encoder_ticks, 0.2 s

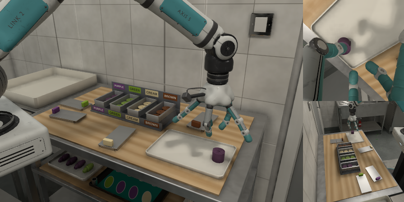R joints 30 39 87 1 54 -43, 580 -297 116, 0 1 -100, 98 21 1, 46, tips 0 -31 147, 112 -37 130, 18 25 146, -18 25 146, -112 -37 129. Torso joints 713. Base. Camera -31 -641 492, 65 65 -39, 70 -71 -2
2393,2492,3036,2058,2666,1558,46,0,-31,147,112,-37,130,18,25,146,-18,25,146,-112,-37,129,713,0,0,2048

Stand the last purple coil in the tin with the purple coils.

2416,2520,3003,2052,2669,1539,46,0,-31,147,114,-37,128,18,25,146,-18,26,146,-113,-37,129,713,0,0,2048
